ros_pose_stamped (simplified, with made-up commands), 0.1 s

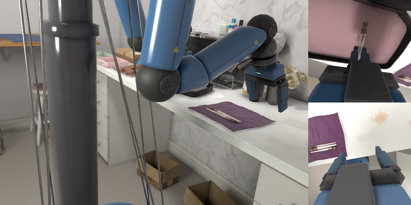R 398 -224 884, 38 0 -93, 0 -100 0, 94. L 523 382 816, 0 0 -100, 30 -95 0, 14. Base. Camera -302 -709 1126, 50 80 -32, 86 -51 6
right_pose: {position: {x: 0.3975, y: -0.2237, z: 0.8836}, orientation: {x: -0.981, y: 0.000, z: -0.193, w: 0.000}}
right_gripper: {position: 0.0937}
left_pose: {position: {x: 0.5231, y: 0.3824, z: 0.8161}, orientation: {x: 0.988, y: 0.151, z: 0.000, w: 0.001}}
left_gripper: {position: 0.0135}
base: {forward: 0.0000, left: 0.0000, turn_left: 0.000}

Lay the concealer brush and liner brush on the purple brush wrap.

right_pose: {position: {x: 0.3974, y: -0.2238, z: 0.8837}, orientation: {x: -0.981, y: 0.000, z: -0.193, w: 0.001}}
left_pose: {position: {x: 0.5216, y: 0.3764, z: 0.8170}, orientation: {x: 0.987, y: 0.162, z: 0.000, w: 0.001}}
left_gripper: {position: 0.0113}
base: {forward: 0.0000, left: -0.0002, turn_left: 0.000}
